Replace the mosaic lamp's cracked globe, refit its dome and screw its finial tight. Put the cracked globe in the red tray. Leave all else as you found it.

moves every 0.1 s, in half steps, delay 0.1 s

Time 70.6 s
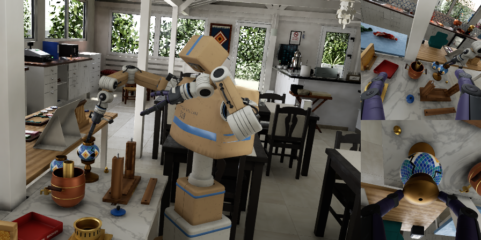C513 R390639710466594495515500401063t500460646i500539646e435558760 L475567595413540530516465592126t500575646i500426647e559565535

R539470443501516498500e480464439
R549504426500520500500e475470414
R553532419500520500500e472484402
R552552425501520498500
R548564432500518500500
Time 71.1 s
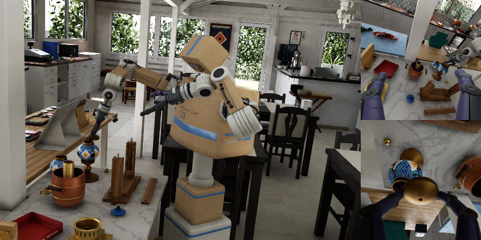C513 R399636696466594500502501400063t500460646i500539646e431550744 L475567595413540530515465592126t500575646i500426647e559565535

R537578447498514499500
R527590462498510499500
R520596476500508500500
R513594486
R508592493498502499500
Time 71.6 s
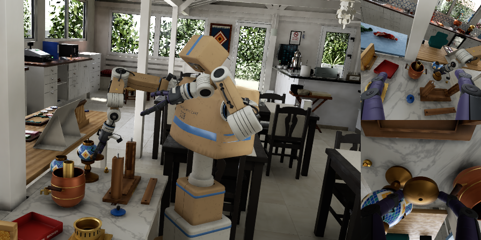C513 R408658683467594505489502401063t500460646i500539646e426562723 L475567594413540530515465592126t500575646i500426647e559565535

R504588497
R502588501
R501586503
R500572504
R500556504
